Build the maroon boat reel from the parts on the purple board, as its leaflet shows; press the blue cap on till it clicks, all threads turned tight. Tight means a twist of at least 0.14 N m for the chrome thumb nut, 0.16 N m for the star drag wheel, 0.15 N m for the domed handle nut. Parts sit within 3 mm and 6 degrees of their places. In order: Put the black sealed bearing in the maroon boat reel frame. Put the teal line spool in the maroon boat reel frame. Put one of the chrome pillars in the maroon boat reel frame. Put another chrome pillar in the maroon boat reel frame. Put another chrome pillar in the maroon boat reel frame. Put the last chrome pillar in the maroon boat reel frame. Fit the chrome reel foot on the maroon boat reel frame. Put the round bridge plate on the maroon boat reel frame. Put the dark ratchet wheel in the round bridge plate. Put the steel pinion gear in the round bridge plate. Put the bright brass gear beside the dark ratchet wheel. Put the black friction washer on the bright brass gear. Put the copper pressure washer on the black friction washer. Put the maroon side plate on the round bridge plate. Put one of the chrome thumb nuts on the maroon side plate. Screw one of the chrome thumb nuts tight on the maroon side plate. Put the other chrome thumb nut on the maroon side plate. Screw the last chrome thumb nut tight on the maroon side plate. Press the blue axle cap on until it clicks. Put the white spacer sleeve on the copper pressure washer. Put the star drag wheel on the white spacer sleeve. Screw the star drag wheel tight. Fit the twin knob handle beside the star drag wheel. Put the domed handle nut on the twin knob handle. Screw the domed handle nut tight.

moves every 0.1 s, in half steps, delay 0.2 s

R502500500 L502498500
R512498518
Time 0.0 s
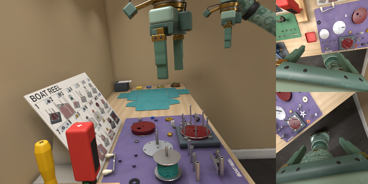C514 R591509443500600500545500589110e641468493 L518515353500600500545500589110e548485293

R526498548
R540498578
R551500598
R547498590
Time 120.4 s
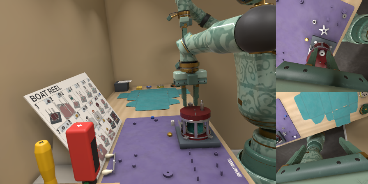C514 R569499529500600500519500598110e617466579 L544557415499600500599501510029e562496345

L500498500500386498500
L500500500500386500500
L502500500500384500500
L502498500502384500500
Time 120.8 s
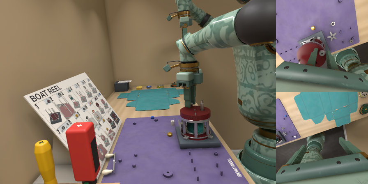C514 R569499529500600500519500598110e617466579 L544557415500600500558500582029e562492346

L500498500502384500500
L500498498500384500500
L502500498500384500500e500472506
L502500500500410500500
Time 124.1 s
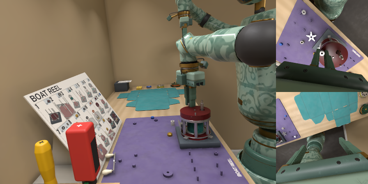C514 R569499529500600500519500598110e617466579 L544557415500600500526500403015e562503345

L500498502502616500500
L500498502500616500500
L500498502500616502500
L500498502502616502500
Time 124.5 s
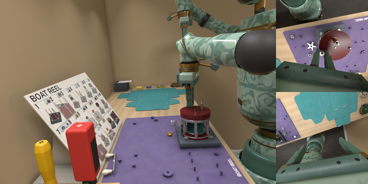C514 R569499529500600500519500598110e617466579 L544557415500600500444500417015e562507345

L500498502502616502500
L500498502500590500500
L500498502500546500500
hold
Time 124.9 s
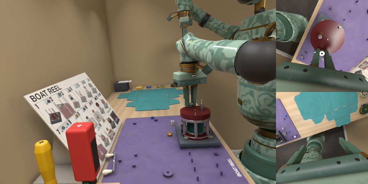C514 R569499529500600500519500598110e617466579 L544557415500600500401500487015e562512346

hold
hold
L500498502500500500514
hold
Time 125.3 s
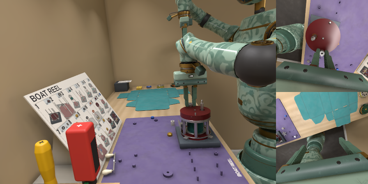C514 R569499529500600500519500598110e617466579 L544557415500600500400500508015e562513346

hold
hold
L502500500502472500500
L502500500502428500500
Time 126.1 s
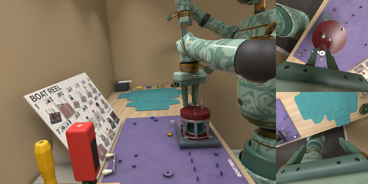C514 R569499529500600500519500598110e617466579 L544557415499600500411500455029e562511346

L500500500500384498500
L500498500500384500500
L502498500500384500500
L502498500500384500500
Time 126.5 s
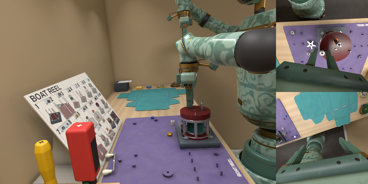C514 R569499529500600500519500598110e617466579 L544557415500600500486500401029e562505345

L502500500500384498500
L500500500500384498500
L500498498500384500500
L502498498500384500500
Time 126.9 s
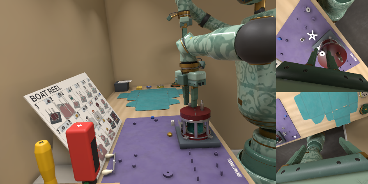C514 R569499529500600500519500598110e617466579 L544557415500600500557500418029e562502345

L502500500500384500500
L500500500500384500500
L500498500500386500500
L502498500502384498500
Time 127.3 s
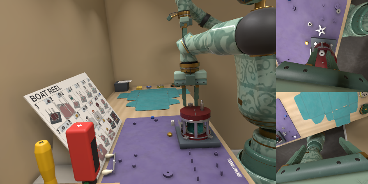C514 R569499529500600500519500598110e617466579 L544557415499600500599501489029e562498345

L502498500502384498500
L500498500500384500500
L500500500500384500500
L500500500500384500500
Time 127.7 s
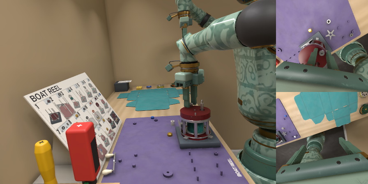C514 R569499529500600500519500598110e617466579 L544557415500600501574500568029e562494345

L502498498500384498500e502472504
L502498498500384498500
L500498500500386500500
L500500500500386500500
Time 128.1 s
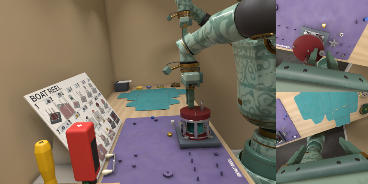C514 R569499529500600500519500598110e617466579 L544557415500600500487500599029e562487347

L500500500502410500500
L502498500502454500500
hold
hold
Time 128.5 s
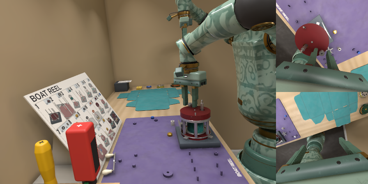C514 R569499529500600500519500598110e617466579 L544557415500600501432499573029e562484347

hold
hold
L500500500500500500479
hold
hold
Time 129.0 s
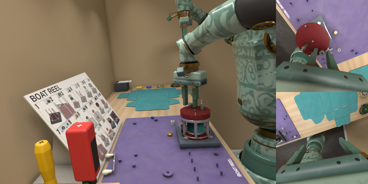C514 R569499529500600500519500598110e617466579 L544557415500600501431499573029e563484347

hold
L500500500500508500500
L500500500498548502500
L500500500498590502500
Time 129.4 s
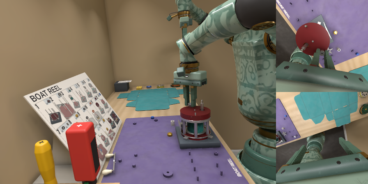C514 R569499529500600500519500598110e617466579 L544557415500600501432499573015e562484347

L500500500500610500500
L500500500500616500500
L500500500500616500500
L500500500500616500500
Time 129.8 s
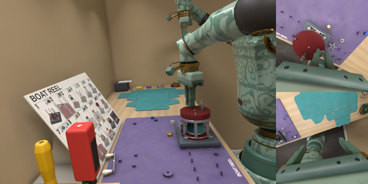C514 R569499529500600500519500598110e617466579 L544557415500600500500500600015e562488347

L500500500500616500500
L500500500500616502500
L500500500500616502500
L500500500500616500500
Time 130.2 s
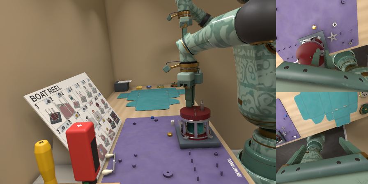C514 R569499529500600500519500598110e617466579 L544557415500600500568500573015e562492346

L500500500498614500500
L500500500500614502500
L500500500500616502500
L500500500500616502500
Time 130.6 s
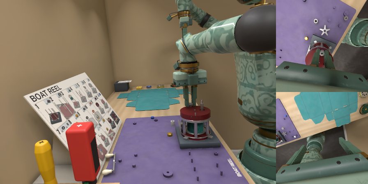C514 R569499529500600500519500598110e617466579 L544557415500600500600500498015e562496345

L500500500500616502500
L500500500500616500500
L500500500500616500500
L500500500500616502500
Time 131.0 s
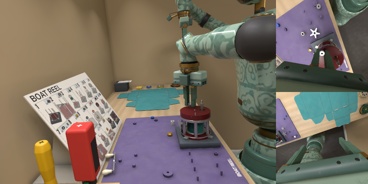C514 R569499529500600500519500598110e617466579 L544557415500600500555500417015e562502345

L500500500500616502500
L500500502500616502500
L500500502500616500500e498514504
L500500502500614500500
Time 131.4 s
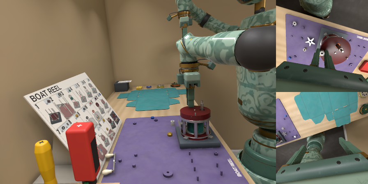C514 R569499529500600500519500598110e617466579 L544557415500600500474500404015e562506345

L500500502500614500500
L500500502500616500500
L500500502500616500500
L500500502502608500500
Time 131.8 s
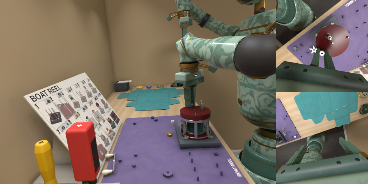C514 R569499529500600500519500598110e617466579 L544558415500600499410500456015e562510346

L500500502502568500500
L500500502500526502500
hold
hold
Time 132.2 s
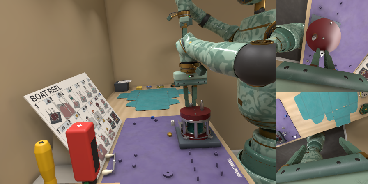C514 R569499529500600500519500598110e617466579 L544558415500600500400500506015e562513346

L500500502502498500514
hold
hold
hold
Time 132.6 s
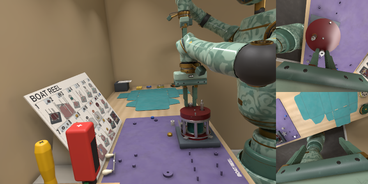C514 R569499529500600500519500598110e617466579 L544558415499600500400499507029e562513346

L502498500500492500500
L502498500500450500500
L502500500500406500500
L500500498500384500500
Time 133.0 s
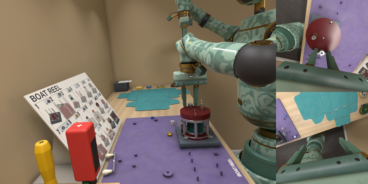C514 R569499529500600500519500598110e617466579 L544558415499600500400499500029e562513346

L500498498500380500500
L502498500500378500500
L502498500502378500500
L500498500502380500500
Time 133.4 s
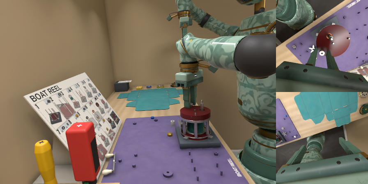C514 R569499529500600500519500598110e617466579 L544558415499600500433499426029e562508345

L500500498500380500500
L502500500500378498500
L502498500500378498500
L500498500500380500500
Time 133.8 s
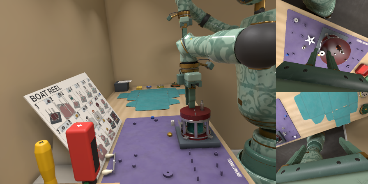C514 R569499529500600500519500598110e617466579 L544558415499600500527500404029e562503345

L500500500500380500500
L502500500500380500500
L502498500500378500500
L500498500500378500500
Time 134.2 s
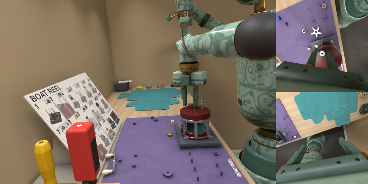C514 R569499529500600500519500598110e617466579 L544558415500600500587500450029e562500345

L500498498500380500500
L502500498502380500500
L502500500502378500500
L500498500500378500500
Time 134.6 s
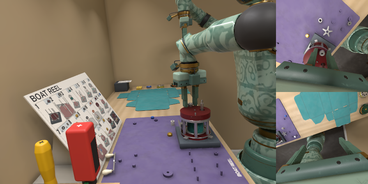C514 R569499529500600500519500598110e617466579 L544558415499600500589501546029e562494346

L500498500500380500500
L502500500500380500500
L502500500502380500500
L500498500502378500500
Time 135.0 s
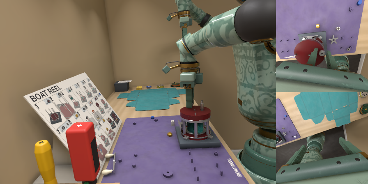C514 R569499529500600500519500598110e617466579 L544558415499600500531501595029e562491346

L500498498500386500500e502472504
L500498498500428500500
hold
L502500500
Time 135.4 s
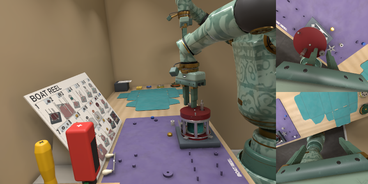C514 R569499529500600500519500598110e617466579 L544557415499600500448500585029e562485347

hold
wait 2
L502498500500500500479
hold
L500500500
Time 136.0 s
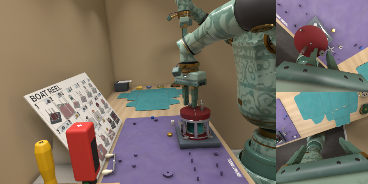C514 R569499529500600500519500598110e617466579 L544558415499600500447500585029e562485347

hold
L500500500500524500500
L500500500500570500500
L502500500500604500500
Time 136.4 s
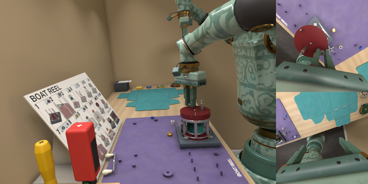C514 R569499529500600500519500598110e617466579 L544557415499600500448500585016e562486347

L502500500500614500500
L502500500500614500500
L502500500500614500500
L502500500500614500500
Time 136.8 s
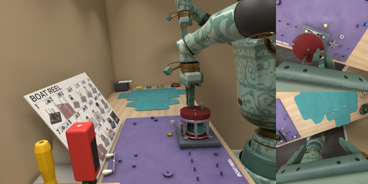C514 R569499529500600500519500598110e617466579 L544558415499600500519500598016e562490346

L502500500500614500500
L502500500500614500500
L502500500500616500500
L502500500500616500500
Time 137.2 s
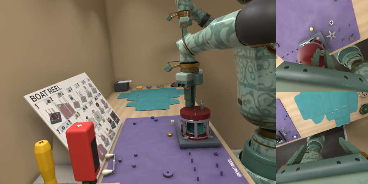C514 R569499529500600500519500598110e617466579 L544558415500600500580500560016e562494345

L502500500500614502500
L502498502500614502500
L502498502500614500500
L502498502500616500500
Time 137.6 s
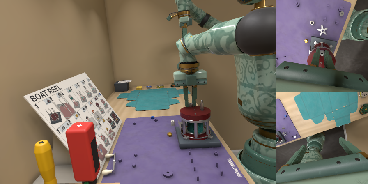C514 R569499529500600500519500598110e617466579 L544558415500600500596501470016e562499345

L502498502500616502500
L502498502500614502500
L502498502500614500500
L502498502500616500500
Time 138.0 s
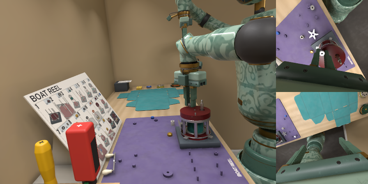C514 R569499529500600500519500598110e617466579 L544558415500600500550500414016e562502345

L502498502500616500500e500514500
L502498502500616500500
L502498502502616500500
L502498502502616500500
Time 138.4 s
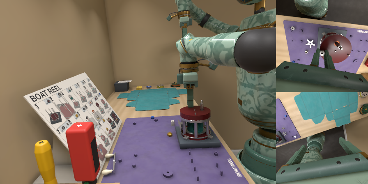C514 R569499529500600500519500598110e617466579 L544558415500600500460500409016e562507345

L502498502500616500500
L502500502500590500500
L502500502500546500500
L502500500
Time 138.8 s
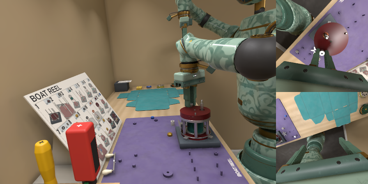C514 R569499529500600500519500598110e617466579 L544558415500600500408500460017e562510346

hold
hold
L502500500500526500500
L502500500500552500500
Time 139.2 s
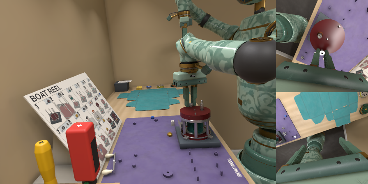C514 R569499529500600500519500598110e617466579 L544558415500600500402500479015e562511346

L502500500500564500500
L502500500500560500500
L500500500500538500500
L500500500500516500500
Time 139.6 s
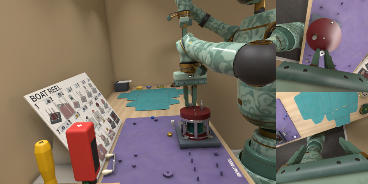C514 R569499529500600500519500598110e617466579 L544558415500600500400500508015e562513346

hold
hold
L500500500500500500513
hold
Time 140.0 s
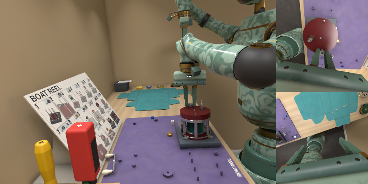C514 R569499529500600500519500598110e617466579 L544558415500600500403500525016e562514346

hold
hold
L502494500
L502474500
L502456502500494500500
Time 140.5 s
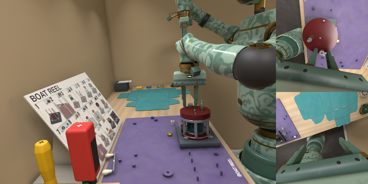C514 R569499529500600500519500598110e617466579 L544558415500600500403500525029e562514346

L505458508500472500500
L509470517500446500503
L512482523500424500500
L516490529500410500500
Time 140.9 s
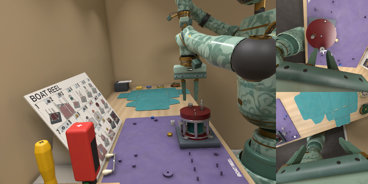C514 R569499529500600500519500598110e617466579 L545550416500600500401500512029e560508348

L518496531500402500500
L518500531500400500500
L516502531500400500500
L516504531502400500500
